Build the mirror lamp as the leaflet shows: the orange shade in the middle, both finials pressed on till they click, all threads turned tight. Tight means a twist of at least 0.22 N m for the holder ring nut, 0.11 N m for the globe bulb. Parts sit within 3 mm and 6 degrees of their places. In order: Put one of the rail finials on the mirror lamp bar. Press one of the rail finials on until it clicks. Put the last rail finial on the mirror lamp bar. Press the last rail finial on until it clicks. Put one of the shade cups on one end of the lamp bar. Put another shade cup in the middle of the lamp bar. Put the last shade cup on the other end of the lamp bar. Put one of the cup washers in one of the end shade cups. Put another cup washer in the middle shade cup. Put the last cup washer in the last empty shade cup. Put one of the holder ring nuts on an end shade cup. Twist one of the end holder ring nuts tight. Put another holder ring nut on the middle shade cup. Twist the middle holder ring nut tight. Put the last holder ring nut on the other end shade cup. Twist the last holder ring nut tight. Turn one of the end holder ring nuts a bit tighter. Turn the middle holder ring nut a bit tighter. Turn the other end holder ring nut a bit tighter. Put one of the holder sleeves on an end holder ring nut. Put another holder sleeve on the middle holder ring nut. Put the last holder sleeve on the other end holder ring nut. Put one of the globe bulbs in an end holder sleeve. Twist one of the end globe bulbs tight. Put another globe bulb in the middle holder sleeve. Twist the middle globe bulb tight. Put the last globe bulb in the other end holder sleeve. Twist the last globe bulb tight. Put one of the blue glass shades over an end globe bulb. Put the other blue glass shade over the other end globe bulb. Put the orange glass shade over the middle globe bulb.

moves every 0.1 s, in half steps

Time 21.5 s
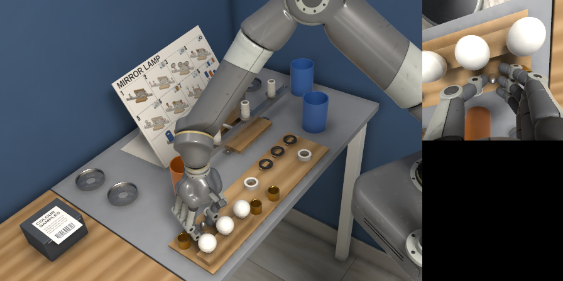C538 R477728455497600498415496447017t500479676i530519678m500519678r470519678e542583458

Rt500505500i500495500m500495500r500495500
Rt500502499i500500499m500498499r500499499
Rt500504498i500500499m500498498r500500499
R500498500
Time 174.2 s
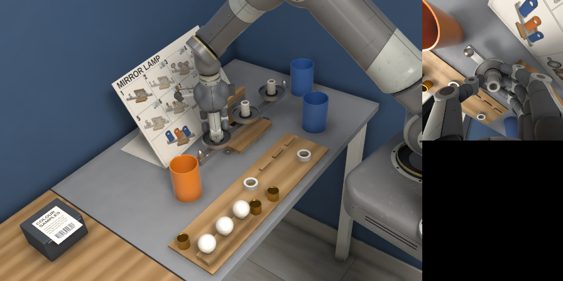C538 R487707525501600503504497600035t500471675i530524677m500529678r470524677e539577466

R503502503500606500500r500499500
R503502503500606500500
R501502501500606500500t500509498m500492498
R501500501500606500500
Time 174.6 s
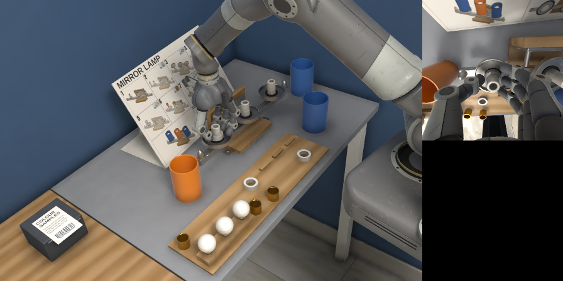C538 R487707525502600502569497572035t500471675i530523677m500529678r470523677e533580459

R504502502499606499500
R504502502499606499500
R503502500501606499500
R503502500501600499500
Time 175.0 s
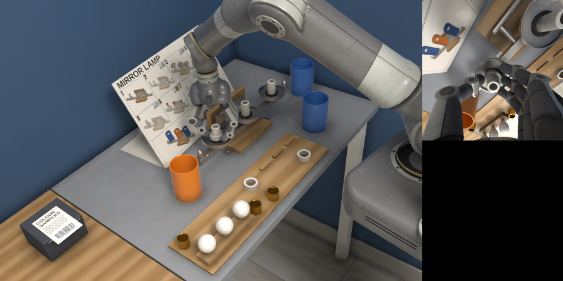C538 R487707525503600499599497488034t500471676i530523677m500529678r470523677e527586453

R503500500500560500500
R503500500500520500500
hold
hold
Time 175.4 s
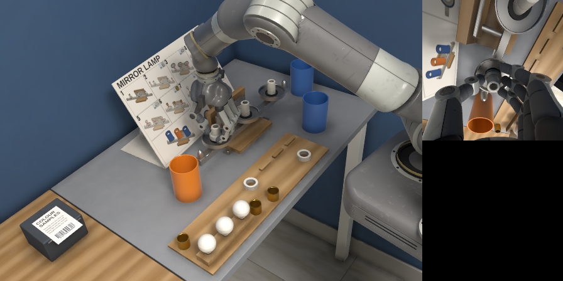C538 R487707526503600499592497461034t500471676i530523677m500529678r470523677e525588451

R504500499499494499500t500507498i500499500m500493498r500499500
R504498499499488499500t500502499m500498499r500499500
R503498500500474500500t500499500i500501500m500501500r500501500
R501498499500456500500t500498500i500503500m500503500r500503500
